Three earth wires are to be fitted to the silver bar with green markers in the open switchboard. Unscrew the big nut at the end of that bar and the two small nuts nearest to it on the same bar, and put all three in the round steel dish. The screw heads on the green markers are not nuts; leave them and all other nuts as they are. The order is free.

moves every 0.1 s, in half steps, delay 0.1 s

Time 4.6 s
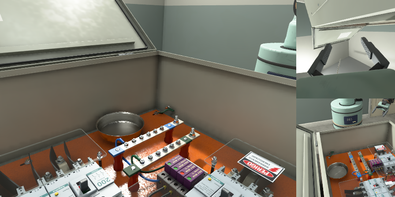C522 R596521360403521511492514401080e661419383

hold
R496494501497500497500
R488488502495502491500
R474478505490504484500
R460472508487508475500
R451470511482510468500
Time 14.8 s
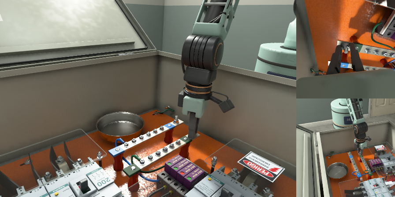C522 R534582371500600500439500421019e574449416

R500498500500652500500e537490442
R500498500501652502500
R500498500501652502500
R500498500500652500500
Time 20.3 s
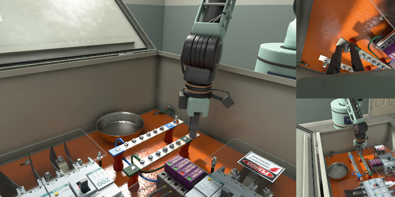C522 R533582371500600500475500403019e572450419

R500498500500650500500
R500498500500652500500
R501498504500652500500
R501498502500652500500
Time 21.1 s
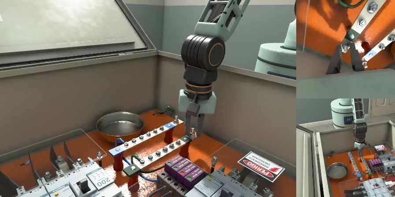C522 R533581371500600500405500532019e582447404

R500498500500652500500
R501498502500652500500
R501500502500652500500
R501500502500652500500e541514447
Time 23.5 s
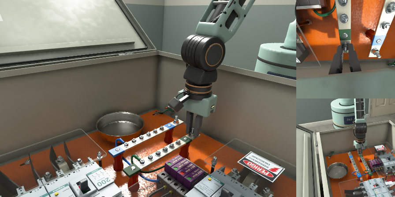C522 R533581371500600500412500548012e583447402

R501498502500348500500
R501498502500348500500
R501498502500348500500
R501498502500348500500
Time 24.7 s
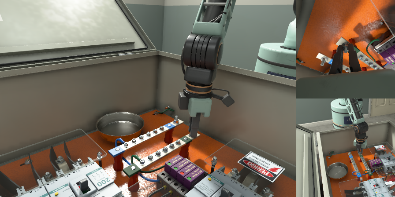C522 R533581371500600500508501400013e570451422

hold
hold
hold
hold
hold
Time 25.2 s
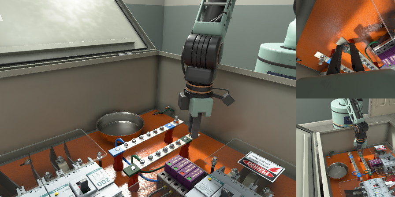C522 R533581371500600500510500401019e570451422

R499500503500546500500
R499500503500590500500
R500498500500630500500
R501498497500644500500
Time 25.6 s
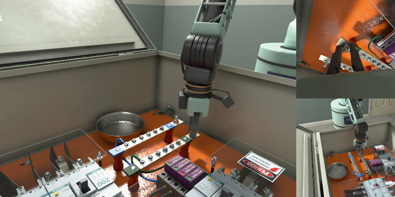C522 R533581371500600500475500403019e572450419

R499498498500650500500
R500498500500652500500
R500498500500652500500e537490444
R500498500500652500500
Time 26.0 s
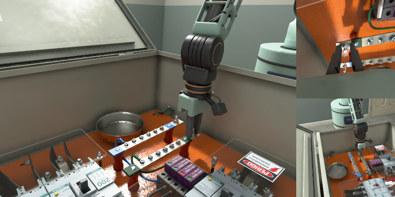C522 R533581371501600500412501452019e576448412

R500498500501652502500
R500498500501652502500
R500498500501652502500
R500498500500652500500
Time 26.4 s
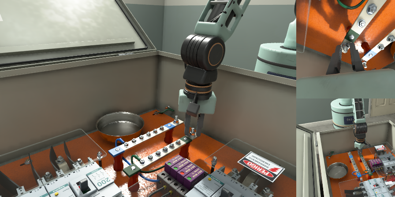C522 R533581370500600500405500532020e582447403

R501498502500652500500
R500498500500652500500
R500500500500652500500
R501500497500650500500
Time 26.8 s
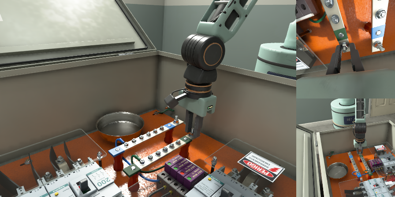C522 R533581371500600500459500591020e588448396

R499500498500650500500
R501500497500650500500
R500498500500652500500
R501498502500646500500
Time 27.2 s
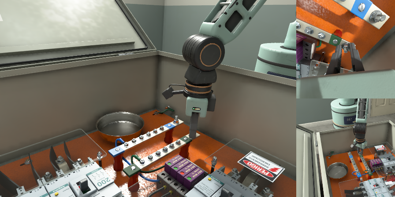C522 R533581371500600500539500592019e593450389

R499498503500614500500
R501500502500576500489
hold
R500500500500506500500
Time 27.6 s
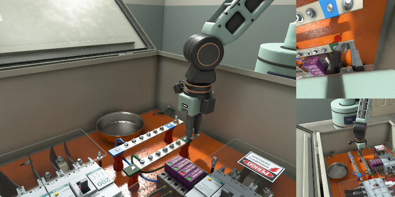C522 R533581371500600500579500561019e597452385

R500498500500456500500
R500498500500408500500
R501498502500372500500
R501498502500356500500e470482536
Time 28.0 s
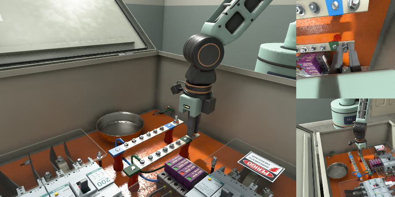C522 R533581371500600500553500585013e594451388

R501498502500352500495
R501498502500350500504
R501498502500348500500
R501498502500348500500
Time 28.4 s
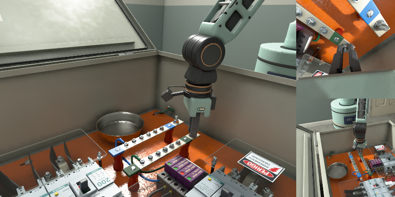C522 R533581371500600500476500597012e589448394

R501498502500348500500
R501498502500348500500
R501498502500348500500
R501498502500348500500
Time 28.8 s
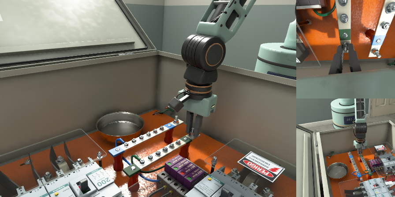C522 R533581371500600500412500548012e583447402

R501498502500350500500
R500498500500350500500
R502498499499348498500
R501498502499348498500
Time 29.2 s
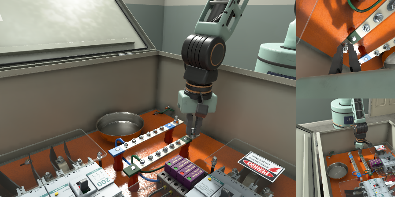C522 R533581371500600500405500469012e578447409

R501498502500348500500
R501498502500350500500
R501498502500350500500
R501498502500356500500e473514544
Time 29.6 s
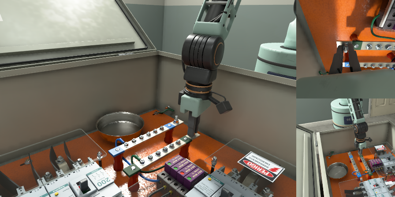C522 R533581371500600500458500409012e573449418

R501498502500386500500
R500498500500424500510
R500498500500460500507
hold
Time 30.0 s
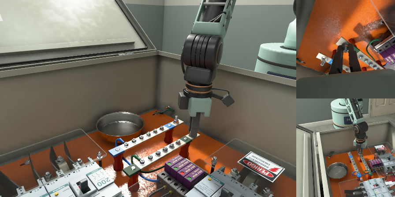C522 R533581371500600500508500400012e570450422

hold
hold
hold
hold
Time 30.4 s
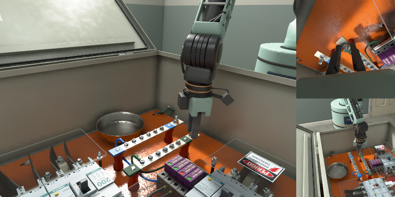C522 R533581371500600500511500401022e570450422

hold
hold
R500500500
R501498497
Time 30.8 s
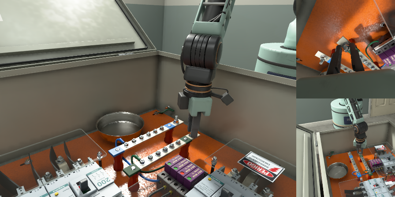C522 R533581371500600500511500401019e570450422

hold
hold
hold
hold
R499500504500546500500
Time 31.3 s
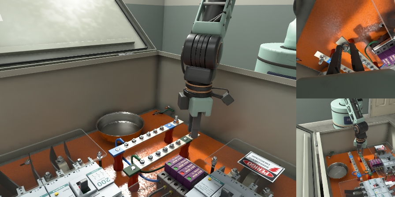C522 R533581370500600500511500401019e570450422

R499500504500592500500
R501500502500632500500
R500498500500646500500
R500498500500650500500
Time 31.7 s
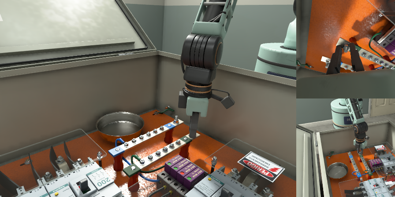C522 R533581371500600500465500406019e573449417

R500498500500652500500
R500498500500652500500
R500498500500652500500
R500496500500652500500
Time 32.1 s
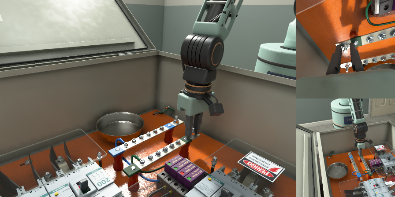C522 R534581371500600500408500461019e578447410

R500498500500652500500
R498498501500652500500
R499498503500652500500e540502445
R498500501502652499500
